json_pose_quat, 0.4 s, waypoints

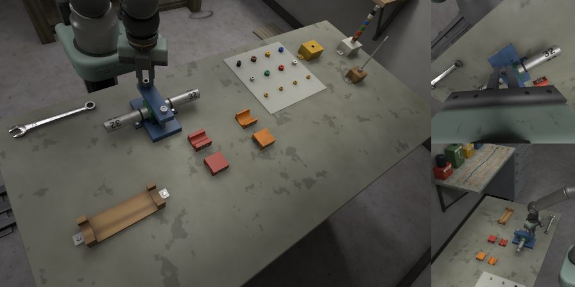R 375 18 105, 1 0 -100, 46 89 0, 16. Camera 861 -184 631, -37 41 -83, 54 82 17
{"arm": {"position": [0.375, 0.018, 0.105], "rotation": [0.004, 0.239, 0.971, 0.000], "gripper": 0.016}}

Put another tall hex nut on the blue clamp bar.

{"arm": {"rotation": [0.004, 0.314, 0.949, 0.000], "gripper": 0.014}}
